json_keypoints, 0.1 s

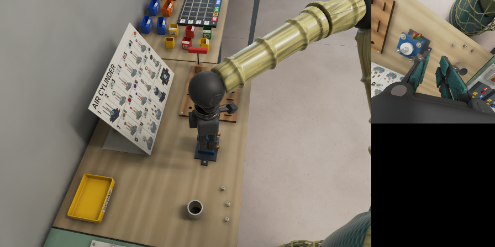R 609 -109 187, -1 1 -100, -54 84 1, 26. Base. Camera 403 275 921, 33 -46 -83, -86 -51 -7
{"arm": {"points": [610.5, -109.8, 307.1, 621.4, -128.5, 186.8, 596.7, -89.9, 187.3]}, "base": [0.0, 0.0, 0.000]}

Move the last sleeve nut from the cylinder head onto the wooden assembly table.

{"arm": {"points": [655.4, -129.0, 299.6, 669.4, -146.6, 179.5, 640.7, -110.8, 179.6]}, "base": [0.2, 0.0, 0.000]}
